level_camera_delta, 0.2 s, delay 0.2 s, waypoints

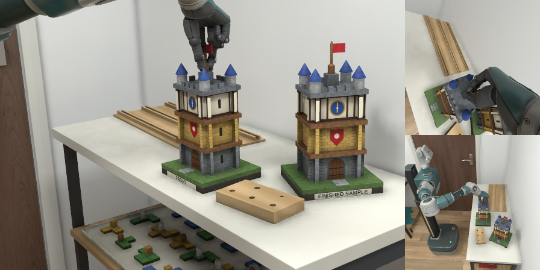R -7 202 1183, 4 100 -3, 37 1 93, 2, tips 15 39 124, 24 52 125, 6 60 125, -10 43 56, -22 42 51. Base. Camera 438, -1 28 96, 100 4 0

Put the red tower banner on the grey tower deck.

R501500500500500500504t500497501i501503500m500503500r500500500l501500500 B500500500
